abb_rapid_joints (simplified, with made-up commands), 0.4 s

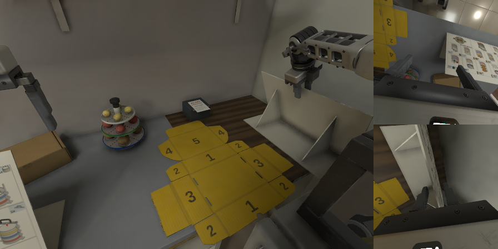R joints 112 62 -121 48 -104 80 -14, 465 -686 250, 0 -50 -87, -1 -87 50, 38. L joints 122 34 -100 93 -63 97 -121, 434 138 353, 0 0 -100, 0 100 0, 110. Torso joints 451. Base. Head -25 36. Camera 119 -37 520, 73 -34 -59, -42 -91 0
T_ROB_R: MoveAbsJ [111.7,62.1,-120.6,47.7,-104.2,80.4,-13.7], v10, fine, tool0;
T_ROB_R: g_MoveTo 37.9;
T_ROB_L: MoveAbsJ [121.9,33.9,-99.9,93.4,-63.3,96.8,-121.2], v10, fine, tool0;
T_ROB_L: g_MoveTo 110.0;
Set_torso [451.1];
Set_base [0.0,0.0,0.0];
Set_head [-25.1,36.0];

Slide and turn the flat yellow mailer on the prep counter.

T_ROB_R: MoveAbsJ [114.9,62.4,-120.6,50.7,-105.7,83.8,-12.4], v60, fine, tool0;
T_ROB_L: MoveAbsJ [120.3,32.4,-100.3,96.9,-65.4,92.9,-117.1], v80, fine, tool0;
T_ROB_L: g_MoveTo 106.0;
Set_head [-25.0,35.9];
